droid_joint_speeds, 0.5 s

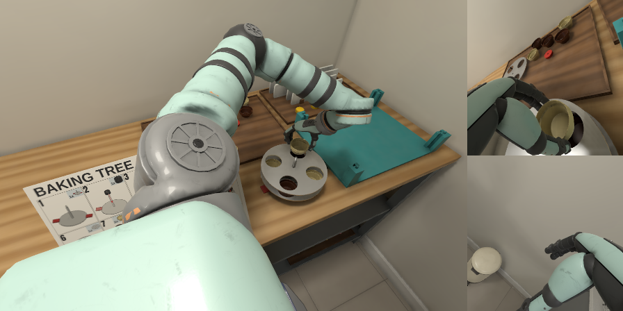R joints 5 90 26 92 -121 100 153, 401 -541 384, 0 0 -100, 100 0 0, 81, tips 13 -10 103, 18 89 104, 3 90 105. L joints 71 73 -90 96 -143 122 -59, 400 437 112, 0 1 -100, 56 -83 0, 52, tips 13 -6 105, 18 -71 106, 4 -71 105. Torso joints 361. Base. Head 67 48. Camera 37 72 609, 23 61 -75, 92 -39 -3

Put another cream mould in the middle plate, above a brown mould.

[0.00, 0.00, 0.00, 0.00, 0.00, 0.00, 0.00, 0.00, 0.000, 0.000, 0.000, 0.000, 0.000, 0.000, 0.000, 0.000, 0.000, -0.11, -0.06, 0.03, -0.05, -0.02, -0.12, 0.11, 0.53, 0.001, 0.005, 0.000, -0.001, -0.005, 0.000, 0.000, -0.002, 0.000, 0.000, 0.000, 0.000, 0.000, 0.00, 0.00]
